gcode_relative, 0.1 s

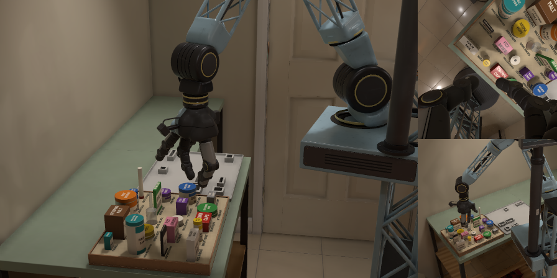R 372 452 209, 1 -1 -100, 86 -52 2, 28, tips 0 -26 175, 30 124 157, 0 25 178, -30 120 161. Camera -118 1474 717, 38 -86 -34, -91 -40 -1

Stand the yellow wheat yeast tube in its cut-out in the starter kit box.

M2
